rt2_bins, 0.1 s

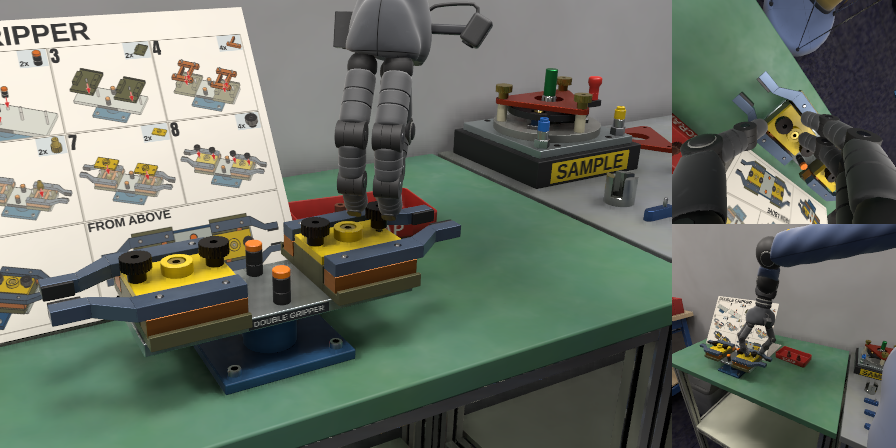R 613 10 133, -12 20 -97, -49 84 23, 42, tips 0 -33 176, 15 31 179, -15 31 178. Camera 179 495 362, 66 -65 -38, -70 -71 0

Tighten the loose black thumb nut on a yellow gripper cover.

0 132 131 128 127 129 121 185 128 128 128 128 128 128 128 128 128
